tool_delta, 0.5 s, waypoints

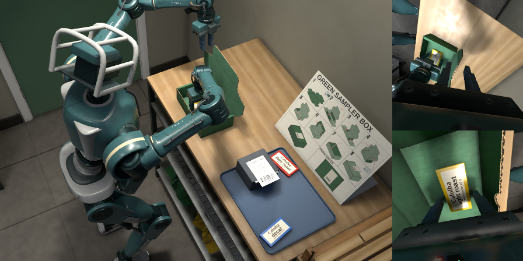R 64 1459 1180, 1 100 1, -90 1 -43, 72. L 79 1258 1344, 5 99 -13, 76 4 65, 30. Base. Camera 1490, 2 81 59, 100 -3 0

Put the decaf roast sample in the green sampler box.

R529500407500500500500 L500500500 B500500500
